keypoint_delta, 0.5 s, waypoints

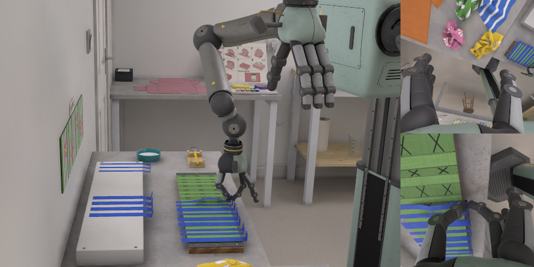R 119 681 1671, 0 100 -1, 100 0 10, 0, tips 0 -8 144, 23 79 145, 0 9 146, -23 78 145. L 172 192 972, 0 100 0, -40 0 92, 126, tips 0 76 145, 23 -74 147, 0 -74 147, -23 -74 147. Base. Camera 720, 1 27 96, 100 -3 0

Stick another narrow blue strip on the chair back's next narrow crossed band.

R498504501479499498520499502t500486501i500516491m500508499r500517491 L500500500 B500500500
